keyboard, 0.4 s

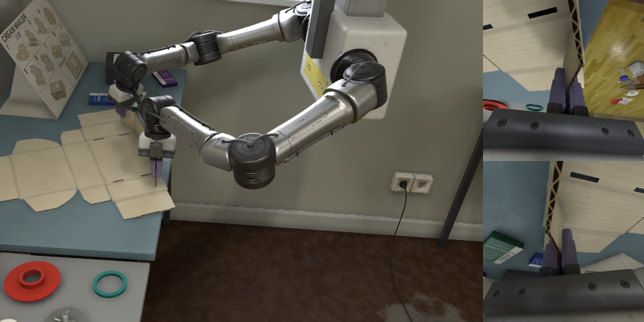R -292 908 1546, -20 97 17, -65 0 -76, 2. L -145 906 1234, 0 97 -26, 100 0 2, 2. Base. Camera 965, 5 57 82, 100 -10 0

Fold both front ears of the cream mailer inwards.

R> a7 s14 q15 L> a16 w2 e15
